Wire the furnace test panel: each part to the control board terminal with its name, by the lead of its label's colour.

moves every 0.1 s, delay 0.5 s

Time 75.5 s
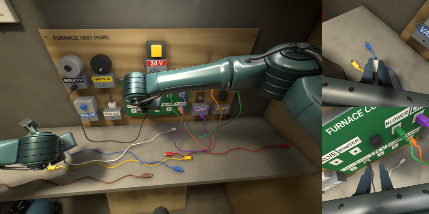C534 R490574358511574566596508475020e558520309 L408597325455571555577500564012e369536261 E500535

R508531498498516504500
R507532499498516504500
R505533499498515504500
R504533499498514503500
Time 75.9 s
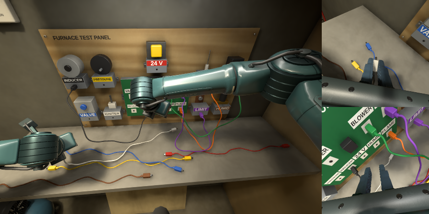C534 R498583356522577560587513452020e559525310 L408597325455571555577500564012e369536261 E500535

R502527499498510502500
R501520499499506502500
R500510500
R500503500
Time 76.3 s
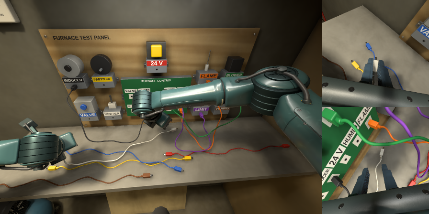C534 R501597356530581551572516432035e556534311 L408597325455571555577500564012e369536261 E500535

hold
hold
R502502501499498497494
R505505503498497493500
